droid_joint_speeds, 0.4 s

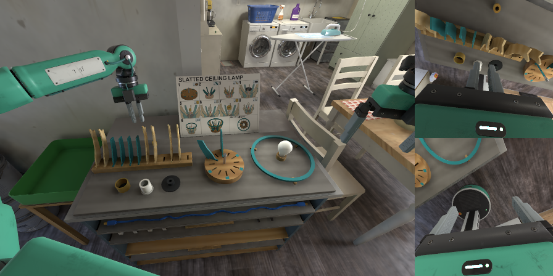R joints 122 56 -101 112 -68 98 -124, 498 -279 338, 0 0 -100, 0 -100 0, 110. L joints 106 59 -103 88 -69 99 -124, 577 399 225, -23 -13 -97, 45 -89 1, 17. Torso joints 666. Base. Head 14 42. Camera 136 21 603, 72 18 -67, 24 -97 0

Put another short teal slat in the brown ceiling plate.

[0.00, 0.00, 0.00, 0.00, 0.00, 0.00, 0.00, 0.00, -0.22, 0.07, -0.09, -0.03, -0.17, -0.19, -0.38, 0.84, 0.001, 0.000, 0.000, 0.000, 0.00, 0.00]
